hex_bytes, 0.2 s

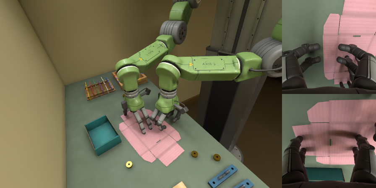R -80 478 454, -1 100 0, 60 0 -80, 126, tips 19 -74 147, 18 75 147, -18 75 146, -18 -74 147. L 50 472 412, -8 100 -6, -80 -10 -59, 40, tips 18 28 131, 18 -28 131, -18 -28 131, -18 28 131. Base. Camera 491, -7 59 80, 99 13 0

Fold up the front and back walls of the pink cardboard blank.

80080080080080080010180080080080080080080080080080080080080B7F28187FB8037F2AF3800800800800800800800800800800800800800800800
